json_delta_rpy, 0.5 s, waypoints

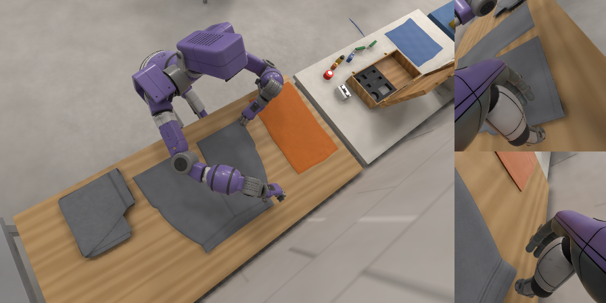R 753 -113 885, 48 -13 -87, 36 93 6, 44, tips 15 17 124, 21 77 125, 4 77 126, -12 77 122. L 384 107 882, 0 0 -100, 4 100 0, 44, tips 15 -17 124, 21 -77 125, 4 -77 126, -12 -77 122. Base. Camera 587 -414 1868, -14 30 -94, 71 69 12

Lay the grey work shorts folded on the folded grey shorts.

{"right": {"position": {"x": 9.5, "y": -0.1, "z": -7.2}, "rotation": {"roll": -0.4, "pitch": 0.0, "yaw": 0.5}, "thumb": {"thumb_x": 0.2, "thumb_y": -0.3, "thumb_z": -0.1}, "index": {"index_x": 0.0, "index_y": 0.1, "index_z": 0.0}, "ring": {"ring_x": 0.0, "ring_y": -0.4, "ring_z": 0.0}}, "left": {"position": {"x": -11.9, "y": -18.7, "z": -11.9}, "rotation": {"roll": -0.2, "pitch": 0.3, "yaw": -9.4}, "thumb": {"thumb_x": 0.2, "thumb_y": 0.3, "thumb_z": -0.1}, "index": {"index_x": 0.0, "index_y": -0.1, "index_z": 0.0}, "ring": {"ring_x": 0.0, "ring_y": 0.4, "ring_z": 0.0}}, "base": {"forward": -0.1, "left": 0.0, "turn_left": 0.0}}
